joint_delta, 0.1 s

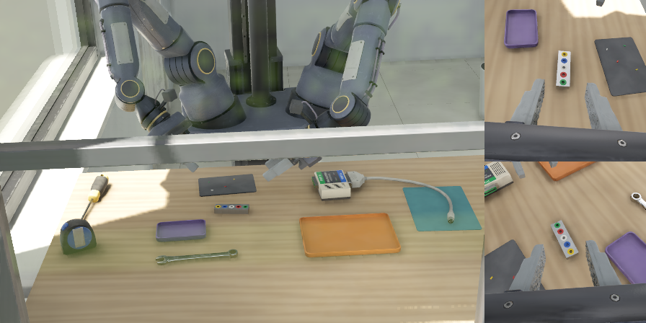R joints 42 20 19 120 49 35 55, 443 -216 119, 44 64 -63, 82 -57 0, 45. L joints -9 53 2 81 37 59 65, 504 -59 110, -20 -76 -62, -97 25 0, 45. Torso joints 479. Base. Camera 1985 -278 863, -89 9 -44, 13 99 -5

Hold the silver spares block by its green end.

done
